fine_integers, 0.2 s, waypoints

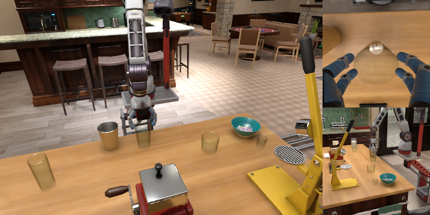R 588 -77 143, 1 0 -100, 0 100 0, 84, tips 18 -51 146, 18 49 147, -18 49 147, -18 -49 147. Base. Camera 1404 -209 673, -85 24 -48, 28 96 -2
58830,-7744,14337,-4,31352,-43,8445,1842,-5119,14647,1842,4926,14650,-1842,4926,14651,-1842,-4927,14651,0,0,0

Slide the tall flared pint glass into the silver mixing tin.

58833,-7751,14345,-2,31343,-47,7707,1842,-4763,14646,1842,4427,14650,-1842,4427,14650,-1842,-4428,14651,5,15,0
